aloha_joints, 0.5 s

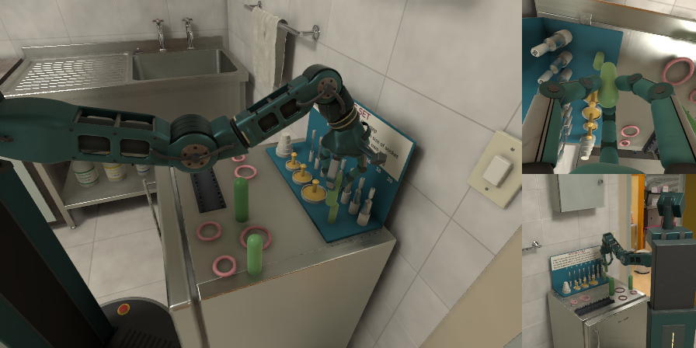R joints -30 67 52 -11 -80 -165, 645 304 160, -1 0 -100, -97 -23 1, 20, tips 0 -19 152, 15 9 152, -16 9 152. Torso joints 613. Base. Camera 600 -256 588, -19 77 -61, 97 25 2
[-0.525, 1.172, 0.899, -0.191, -1.403, -2.881, 0.14, 0.000, -0.019, 0.152, 0.015, 0.009, 0.152, -0.016, 0.009, 0.152, 0.613, 0.000, 0.000, 0.000]

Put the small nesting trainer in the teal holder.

[-0.534, 1.265, 0.683, -0.190, -1.279, -2.858, 0.04, 0.000, -0.011, 0.149, 0.005, 0.003, 0.147, -0.006, 0.004, 0.147, 0.613, 0.000, 0.000, 0.000]
